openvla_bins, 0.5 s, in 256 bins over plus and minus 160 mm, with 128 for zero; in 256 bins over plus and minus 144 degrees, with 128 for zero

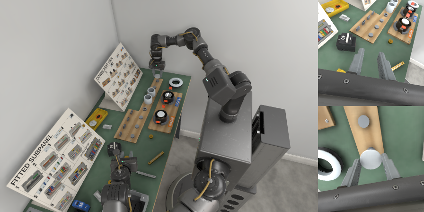R -12 -233 1497, 2 66 75, -96 -20 20, 45. L -154 231 955, -5 -26 96, 100 -6 3, 30. Base. Camera 1024, -2 -66 -75

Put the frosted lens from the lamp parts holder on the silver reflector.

151 160 67 128 128 128 99 128 128 128 128 128 128 69 128 128 128
